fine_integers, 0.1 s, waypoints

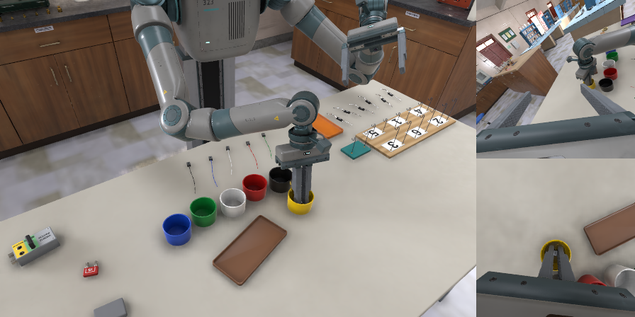R 728 -18 29, 25 -3 -97, -12 -99 0, 10. L 622 221 305, 76 -53 -37, -65 -64 -42, 128. Camera 1225 -418 699, -70 30 -65, 39 92 0
72786,-1814,2910,30928,-1799,3957,1015,62184,22120,30536,21830,-13039,17143,12800

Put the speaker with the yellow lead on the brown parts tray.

72813,-1891,7832,30937,-1804,3985,797,62201,22068,30556,21830,-13054,17155,12800
